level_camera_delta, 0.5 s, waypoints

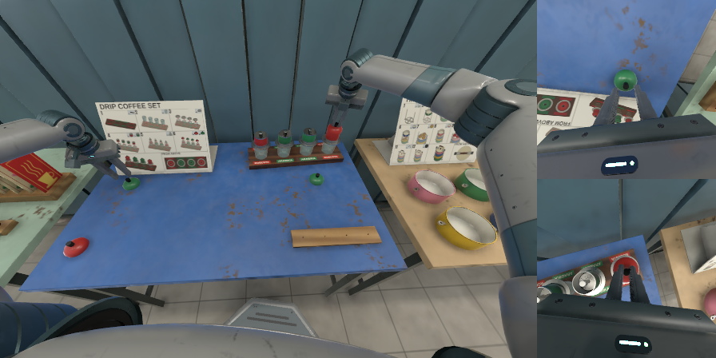R 292 420 683, 13 93 34, 94 0 -35, 14. L -588 529 484, -7 98 19, -94 0 -35, 36. Base. Head 7 49. Camera 601, 0 75 66, 100 0 0

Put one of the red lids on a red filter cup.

R501506506483500506486 L500500500 B500500500
